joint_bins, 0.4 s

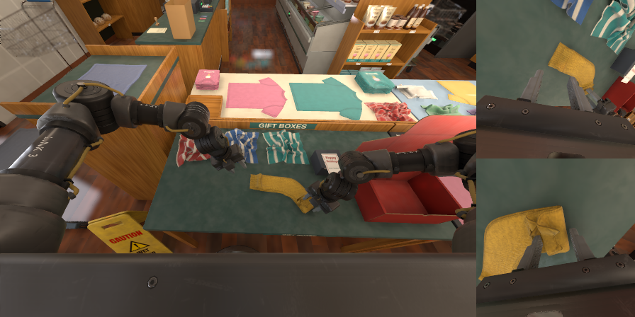R joints 79 50 -122 123 -52 -30 33, 362 -313 834, 8 5 -100, -85 -52 -10, 49. L joints 86 17 -104 108 -51 -13 7, 470 0 951, 9 -41 -91, 19 -89 42, 43. Torso joints 817. Base. Head 0 54. Camera 123 0 1503, 58 0 -81, 0 -100 0

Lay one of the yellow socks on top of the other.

120 131 128 124 140 123 115 114 128 128 128 128 128 128 128 101 128 128 128 128 128 128
